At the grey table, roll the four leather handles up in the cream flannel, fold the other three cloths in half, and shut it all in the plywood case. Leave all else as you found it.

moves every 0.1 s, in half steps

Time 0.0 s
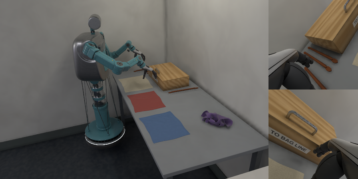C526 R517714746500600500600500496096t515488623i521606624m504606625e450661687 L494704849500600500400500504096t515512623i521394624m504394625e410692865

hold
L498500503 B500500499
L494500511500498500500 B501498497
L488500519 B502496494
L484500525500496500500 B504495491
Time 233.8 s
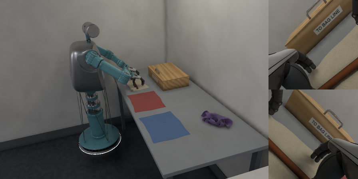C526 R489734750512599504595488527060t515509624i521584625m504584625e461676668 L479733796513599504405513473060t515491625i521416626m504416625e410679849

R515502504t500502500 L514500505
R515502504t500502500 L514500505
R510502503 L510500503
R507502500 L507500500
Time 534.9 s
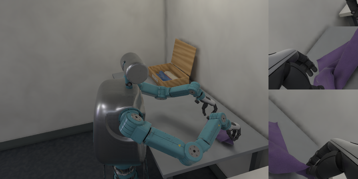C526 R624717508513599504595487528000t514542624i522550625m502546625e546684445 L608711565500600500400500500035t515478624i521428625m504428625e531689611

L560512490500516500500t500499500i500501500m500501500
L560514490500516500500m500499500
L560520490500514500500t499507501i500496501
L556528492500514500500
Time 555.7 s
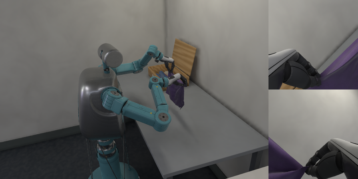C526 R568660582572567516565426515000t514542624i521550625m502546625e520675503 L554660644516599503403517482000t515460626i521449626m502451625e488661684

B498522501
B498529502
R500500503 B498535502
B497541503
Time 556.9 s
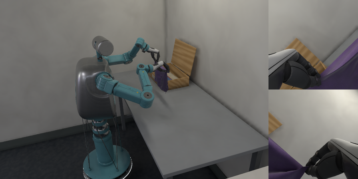C526 R547660651572567518565426517000t514542624i521550625m502546625e502675567 L532660713516599504404517479000t515460626i521449626m502451625e466661747

B494569504
B494569505
B494569505
B495568504
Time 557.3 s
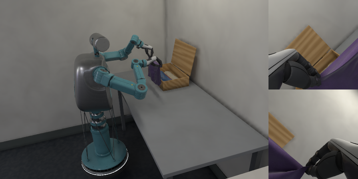C526 R537660683572567519565426518000t514542624i521550625m502546625e493675598 L520660744516599504404517477000t515460626i521449626m502451625e455661778

B495565504
B495562504
B495559503
B496556503
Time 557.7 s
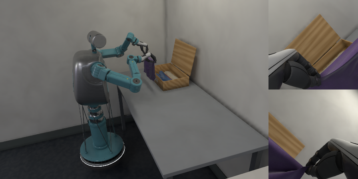C526 R527660711572567520564426518000t514542624i521550625m502546625e485675626 L510660772516599504404517476000t515460626i521449626m502451625e444661806

B496551503
B497545503
B497540503
B497534502
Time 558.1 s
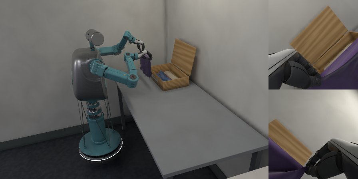C526 R520660731571567520564426519000t514542624i521549625m502546625e478675647 L503660792516599504404517476000t515460626i521449626m502451625e436661826

B498528502
B498521501
B499514501
B500507501
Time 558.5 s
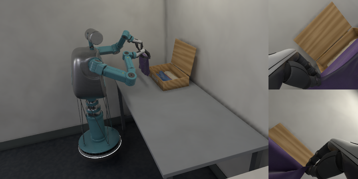C526 R517660739571567521564426519000t514542624i521549625m502546625e475675657 L500660800516599504405517475000t515460626i521449626m502451625e432661836

hold
hold
hold
hold
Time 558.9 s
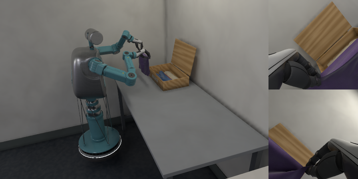C526 R517660739571567521564426519000t514542624i521549625m502546625e475675657 L500660800516599504405517475000t515460626i521449626m502451625e432661836

hold
hold
hold
hold
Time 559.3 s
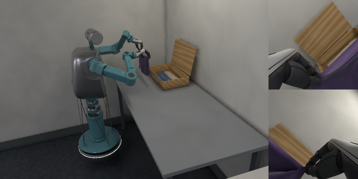C526 R517660739571567521564426519000t514542624i521549625m502546625e475675657 L500660800516599504405517475000t515460626i521449626m502451625e432661836

hold
hold
hold
hold
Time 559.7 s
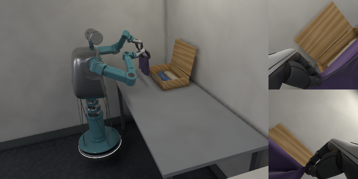C526 R517660739571567521564426519000t514542624i521549625m502546625e475675657 L500660800516599504405517475000t515460626i521449626m502451625e432661836

R503490500 L503492500
R508480499499500502500 L507484498
R512472497499500504500 L511478496
R512468497499500504500 L514474495
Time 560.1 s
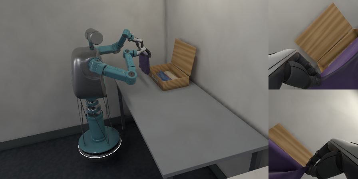C526 R519656739570569520566427520000t514542624i521550625m502546625e476673658 L502656800516599504405517475000t515460626i521449626m502451625e433659835

R515464496499498504500 L514470495
R515464496499498504500 L512472494
R512472497 L511478496
R506482499 L507486498
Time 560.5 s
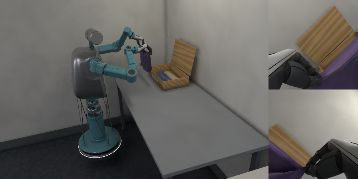C526 R522649738568570521567429521000t514542624i521550625m502546625e478669659 L504651799516599504405516475000t515460625i521449626m502451625e436655832

R503492500500500500500 L503492500500500497500
hold
R500500500
hold
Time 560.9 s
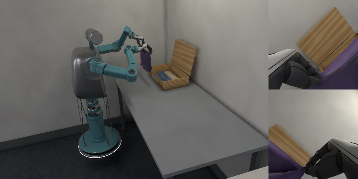C526 R522649738568570521567429521000t514542624i521550625m502546625e478668659 L504650798517598504405518475000t515460625i521449626m502451625e436654832

hold
B503499500
B513496500
B527491501
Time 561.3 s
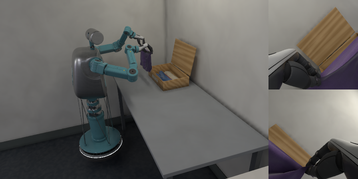C526 R525648738568570521567429521000t514542624i521550625m502546625e480668659 L507650798518598504405518475000t515460625i521449626m502451625e438654832

B539487502
B544486502
B541488501
B530491501
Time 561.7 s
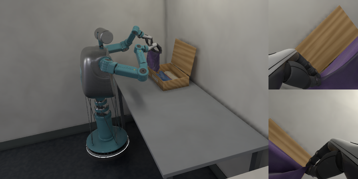C526 R546649739568571521567429521000t514542624i521550625m502546625e499668659 L528651799517598504405517475000t515460625i521449626m502451625e456654832

R496496499500500500500 B514496501
hold
hold
hold
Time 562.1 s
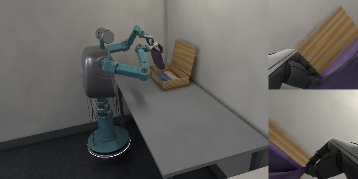C526 R546648739568570521567429521000t514542624i521549625m502546625e503668660 L528650799517598504405518475000t515460625i521449626m502451625e460654832

R504504501
hold
hold
hold
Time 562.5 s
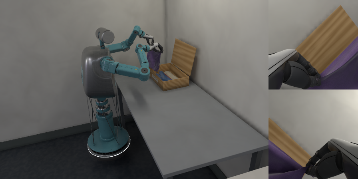C526 R547649739568571521567429521000t514542624i521550625m502546625e503668660 L528650799517598504405518474000t515460625i521449626m502451625e460654832

hold
hold
R509500502 L510500503
R521502506499500502500 L521502506
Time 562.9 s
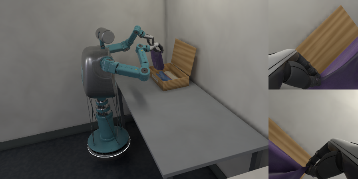C526 R548649739568571521568429521000t514542624i521550625m502546625e503668660 L530650799517598504405518474000t515460625i521449626m502451625e460654832

R531504508 L530504507501500498500
R536504509500500503500 L536504509
R538504509500500503500 L540504510500500497500
R538506509499500504500 L540504510501500496500
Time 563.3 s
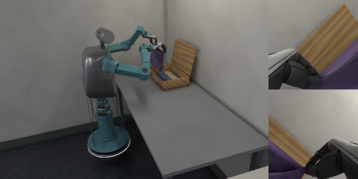C526 R556650741566573520569431521000t514542624i521550625m502546625e504668662 L538651801518598504405519474000t515460626i521449626m502451625e461654830

R540506510 L540506510
R540504510499502502500 L538506509
R538506509499502502500 L538506509501500496500
R537506510499500502500e504490511 L539506512
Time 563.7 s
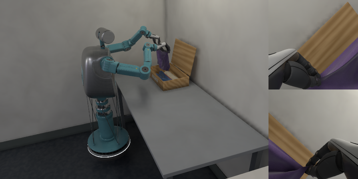C526 R564651743564574519571433521000t514542624i521550625m502546625e504667665 L546653804520598505406521475000t515460626i521449626m502451625e463653827

R539508512500500503500 L539508512501500496500
R540508510500500503500 L537510510502500494500
R537508510 L536512512502500494500
R537508510499500502500 L536514512502500494500
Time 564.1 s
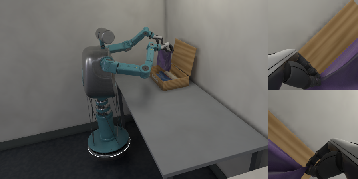C526 R572653746563575519572434522000t514542624i521550625m502546625e505666668 L554655806523597506406524475000t515460626i521449626m502451625e464652824

R537510510 L537512510502500494500
R537508510499500502500 L534512511
R528506509 L528510509501500496500
R518504506 L518506506
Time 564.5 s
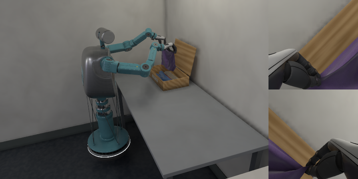C526 R579655748562576518573436522000t514542624i521550625m502546625e505665672 L561657808526596507407527475000t515460626i521449626m502451625e466652821

R508502503 L508504503
R503500500
L500500500
R500500500502500501500
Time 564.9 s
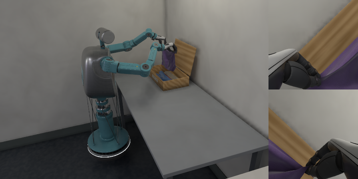C526 R580655748562576518573435522000t514542624i521550625m502546625e506665673 L562657808526596507407527475000t515460626i521449626m502451625e466652821

hold
hold
hold
hold
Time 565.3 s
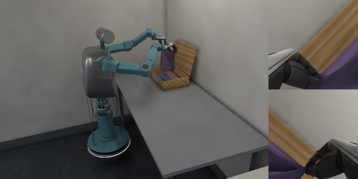C526 R580655748562577519573436522000t514542624i521550625m502546625e506665673 L562657808526596507407527475000t515460626i521449626m502451625e466652821

hold
hold
hold
hold
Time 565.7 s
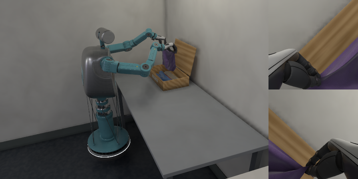C526 R580655748562577519573436522000t514542624i521550625m502546625e506665673 L562657808526596507407527475000t515460626i521449626m502451625e466652821

hold
hold
hold
hold
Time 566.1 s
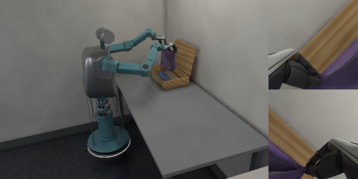C526 R580655748562577519573436522000t514542624i521550625m502546625e506665673 L562657808526596507407527475000t515460626i521449626m502451625e466652821

hold
hold
hold
hold
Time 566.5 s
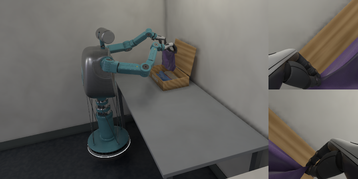C526 R580655748562577519573436522000t514542624i521550625m502546625e506665673 L562657808526596507407527475000t515460626i521449626m502451625e466652821

hold
hold
hold
hold
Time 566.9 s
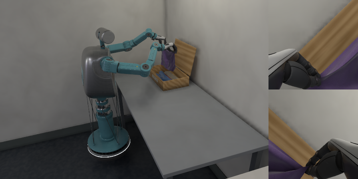C526 R580655748562577519573436522000t514542624i521550625m502546625e506665673 L562657808526596507407527475000t515460626i521449626m502451625e466652821

hold
hold
R507506498 L507506500501500498500
R514514498 L514514498501500496500
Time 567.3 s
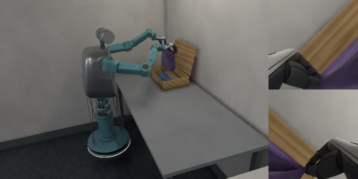C526 R581656748562577519573436522000t514542624i521550625m502546625e505665673 L563658808527596507407528475000t515460626i521449626m502451625e466652821

R522524497 L522522497501500496500
R527528498 L525526496502500494500
R527530498 L527528498502500494500
R524530498 L524530498502500494500
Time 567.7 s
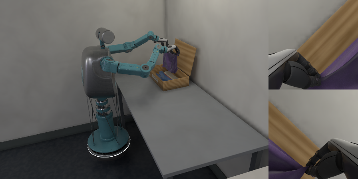C526 R586662747561577518574436522000t514542624i521550625m502546625e505667673 L568663808531595508408532476000t515460626i521449626m502452625e467654818

R520532497499500502500 L518532496
R511534496e498506496 L511534496
R498536496499500502500 L498534496500500500500
R486534495499500504500 L488534496498500503500
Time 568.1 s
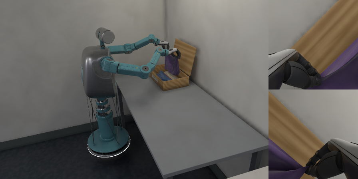C526 R587669747560578518575437522000t514542624i521550625m502546625e504669673 L569671807531595508408532476000t515460626i521449626m502452625e467658817

R479532494 L479532494498500506500
R476528492499500504500 L476528492498500506500
R472526491498500506500 L473526492498500506500e491516518
R472522491 L470526493500500507500
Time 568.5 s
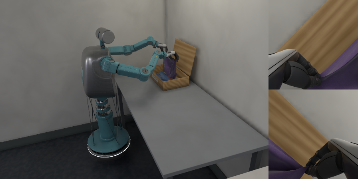C526 R582675745558580517577440523000t514542624i521550625m502546625e503673669 L564677805527596507407528475000t515460626i521449626m502452625e465663821

R470522490499500504500 L469524492498500509500
R470522490499500504500 L470524490497500508500
R470520490499500504500 L472522491498500506500
R470520493498500503500 L470522493498500506500
